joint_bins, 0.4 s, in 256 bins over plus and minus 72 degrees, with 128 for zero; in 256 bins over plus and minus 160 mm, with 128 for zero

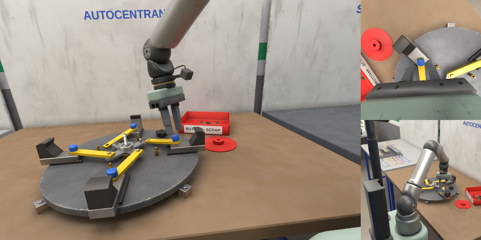R joints -29 43 10 86 -10 63 -8, 492 312 108, -13 -15 -98, -77 64 0, 34. Torso joints 554. Camera -4 332 287, 95 -8 -30, -9 -99 -5

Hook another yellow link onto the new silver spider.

128 128 128 128 128 128 127 79 128
